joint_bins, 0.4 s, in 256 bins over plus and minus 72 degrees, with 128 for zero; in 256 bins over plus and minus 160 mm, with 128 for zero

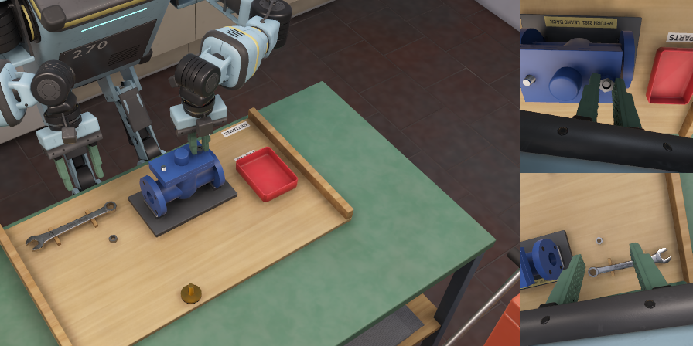R joints 129 55 -82 115 -97 93 61, 521 -259 215, 39 -1 -92, -2 -100 1, 55. L joints 122 9 -79 79 -89 102 -121, 531 7 166, 0 1 -100, 19 98 1, 16. Torso joints 392. Base. Camera 1468 -558 1341, -52 41 -75, 57 82 5

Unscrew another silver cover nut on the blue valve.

128 128 128 128 128 128 128 128 128 128 128 129 128 128 213 0 128 128 128 128
